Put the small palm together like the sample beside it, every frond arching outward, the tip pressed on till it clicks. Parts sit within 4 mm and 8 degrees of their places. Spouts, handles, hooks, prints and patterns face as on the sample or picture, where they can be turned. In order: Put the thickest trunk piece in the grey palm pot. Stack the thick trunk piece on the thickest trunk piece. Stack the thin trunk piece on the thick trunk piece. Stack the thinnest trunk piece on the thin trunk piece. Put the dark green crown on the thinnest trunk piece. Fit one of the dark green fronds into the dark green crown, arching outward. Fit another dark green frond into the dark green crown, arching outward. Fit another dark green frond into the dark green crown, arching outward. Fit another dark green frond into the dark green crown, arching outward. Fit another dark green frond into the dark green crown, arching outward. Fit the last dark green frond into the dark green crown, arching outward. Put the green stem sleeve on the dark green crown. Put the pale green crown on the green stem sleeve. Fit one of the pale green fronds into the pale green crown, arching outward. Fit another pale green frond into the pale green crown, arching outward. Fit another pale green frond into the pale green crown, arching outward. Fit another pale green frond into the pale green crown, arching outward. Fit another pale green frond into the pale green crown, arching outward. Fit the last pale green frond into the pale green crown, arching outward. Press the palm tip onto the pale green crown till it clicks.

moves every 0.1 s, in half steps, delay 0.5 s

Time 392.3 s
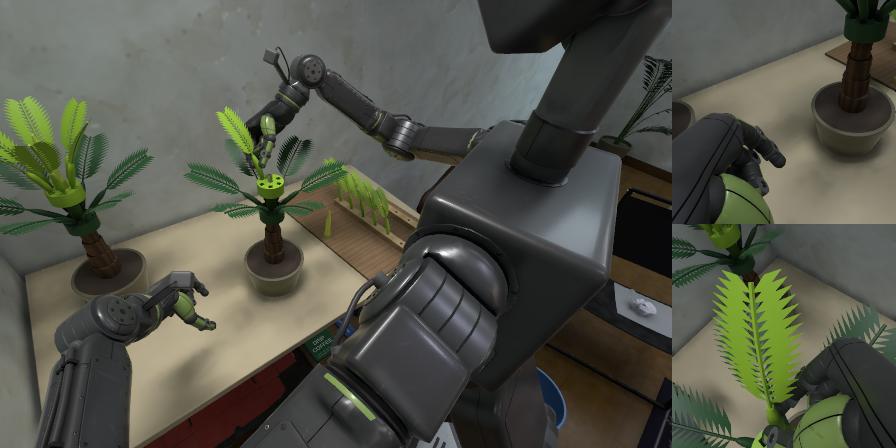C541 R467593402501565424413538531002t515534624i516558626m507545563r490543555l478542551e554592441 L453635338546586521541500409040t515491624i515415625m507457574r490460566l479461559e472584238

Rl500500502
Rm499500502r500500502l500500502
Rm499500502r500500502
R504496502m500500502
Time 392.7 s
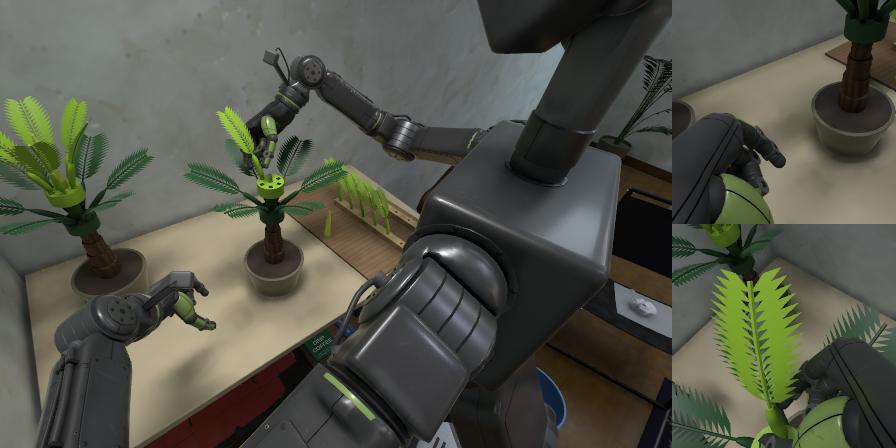C541 R467593402501565424413538531013t515527624i515566625m507544567r490542559l478540553e554592441 L453635338546586521541500409040t515491624i515415625m507457574r490460566l479461559e472584238

R502488510m500500502r500500502l500500502
R503480519r500500502
R504476526
R505476528l501500501
R511476535
R520476544
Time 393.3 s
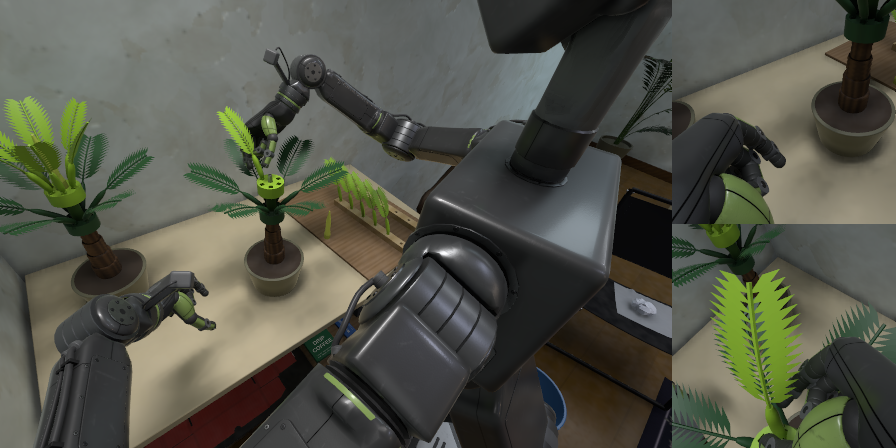C541 R467593403501565424413538531013t515527624i515566626m506543572r490541564l478539558e554592441 L453635338546586521541500409040t515491624i515415625m507457574r490460566l479461559e472584237

R532478562500502500500
R545480576498502499500
R560482587497502501500
R569490591495504502500
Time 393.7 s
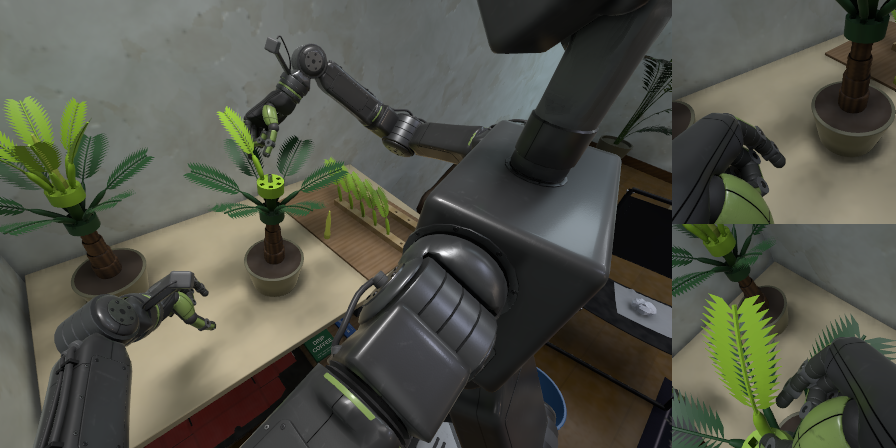C541 R467589408501565424413538531013t515527624i515567626m506543574r490541566l478539559e553589442 L453635338546586521542500409040t515491624i515415625m507457574r490460566l479461559e472584238

R577502590493506501500
R581510585493506501500
R585520580493508501500e582510518
R586530572490508502500
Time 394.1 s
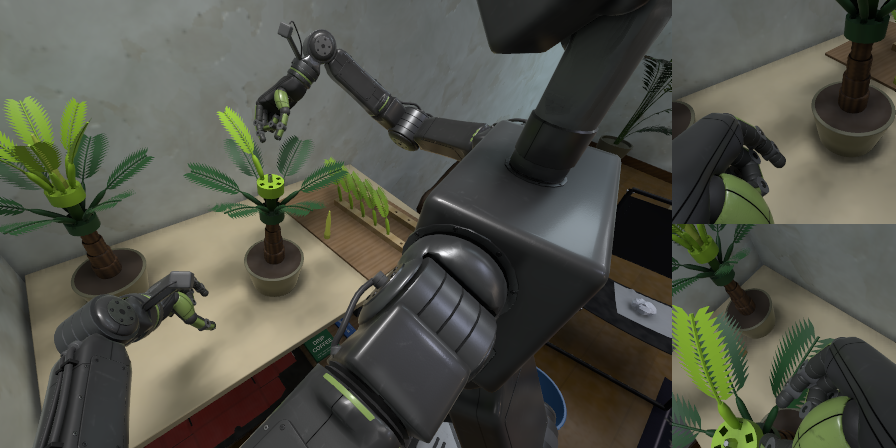C541 R473584421500564424413538532013t515527624i515566626m506543574r490541566l479539560e559586446 L453635338546586521541500409040t515491624i515415625m507457574r490460566l479461559e472584238

R589540567490508502500
R587548560492508503500
R587552555492508503500
R588558549492508503500
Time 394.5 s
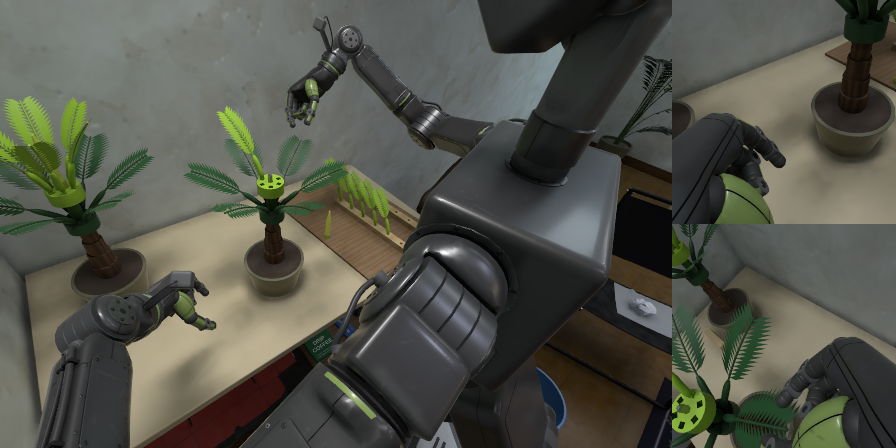C541 R489584440496561421414539534013t515527624i515566626m506543574r490541566l479539560e573588451 L453635338546586521541500409040t515491624i515415625m507457574r490460566l479461559e472584237

R586566544493508501500
R585570539493508501500
R582574531492506503500
R581578529492508503500
